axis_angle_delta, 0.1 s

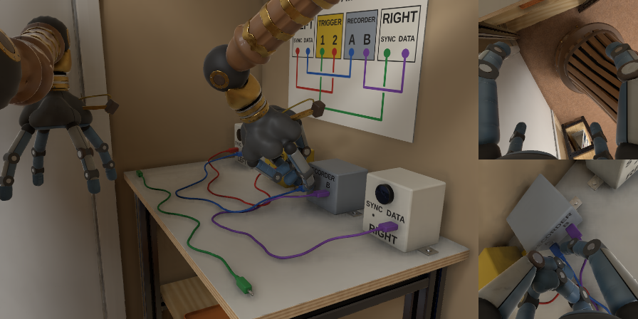R 665 -77 855, 54 -19 -82, -77 27 -57, 0, tips 0 19 148, 19 -2 179, 0 -24 109, -19 -1 179. L 313 247 861, -7 -15 -99, 11 -98 14, 195, tips 0 110 179, 110 0 179, 0 -110 179, -110 0 179. Base. Camera 1 -575 1127, 68 69 -26, 71 -70 0

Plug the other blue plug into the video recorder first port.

right position: -0.1 0.0 0.0; thumb: 0.0 0.4 -0.3; index: 0.1 0.1 0.0; middle: 0.0 -0.2 0.4; ring: 0.0 0.1 0.0
left position: 0.0 0.0 0.0
base: 0.0 0.0 0.0
